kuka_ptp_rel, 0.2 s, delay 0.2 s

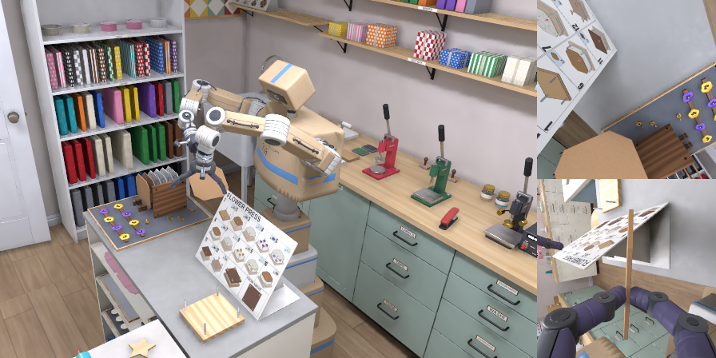R joints 111 45 -105 109 -28 29 -94, 395 -62 1149, 0 82 -57, 0 -57 -82, 0, tips 0 -6 145, 0 8 146. L joints 128 7 -120 63 -72 45 -53, 492 143 1161, 9 -17 -98, 93 -35 15, 126, tips 0 96 131, 0 -96 133. Torso joints 549. Base. Camera 1018 1547 2031, -44 -76 -48, -88 48 5

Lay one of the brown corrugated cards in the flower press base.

R: PTP_REL {A1 0.11, A2 -0.03, A3 0.06, A4 -0.07, A5 -0.06, A6 0.11, A7 0.09}
L: PTP_REL {A1 -0.93, A2 -1.46, A3 6.98, A4 4.41, A5 -0.44, A6 -2.29, A7 14.61}
SET_torso({t1 -1.0})
